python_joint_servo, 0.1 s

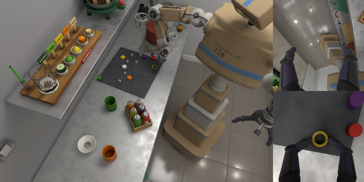R joints 43 79 -122 119 -7 -56 -108, 125 -490 24, 15 -31 -94, -89 -45 0, 43, tips 0 -26 146, 0 34 147. L joints 139 7 -146 61 -81 63 -147, 454 279 487, 0 0 -100, 0 -100 0, 126, tips 0 75 146, 0 -74 147. Torso joints 648. Base. Camera 1007 155 1260, -40 -39 -83, -69 73 -1
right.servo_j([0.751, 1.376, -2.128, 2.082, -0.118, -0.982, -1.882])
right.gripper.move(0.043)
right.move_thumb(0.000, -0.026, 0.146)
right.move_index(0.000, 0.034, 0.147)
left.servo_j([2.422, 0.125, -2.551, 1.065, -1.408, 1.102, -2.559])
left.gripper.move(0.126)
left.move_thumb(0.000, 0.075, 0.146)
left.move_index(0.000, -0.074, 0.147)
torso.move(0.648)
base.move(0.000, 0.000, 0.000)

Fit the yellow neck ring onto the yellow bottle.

right.servo_j([0.749, 1.375, -2.130, 2.079, -0.107, -0.979, -1.889])
right.gripper.move(0.025)
right.move_thumb(0.000, -0.009, 0.139)
right.move_index(0.000, 0.003, 0.137)
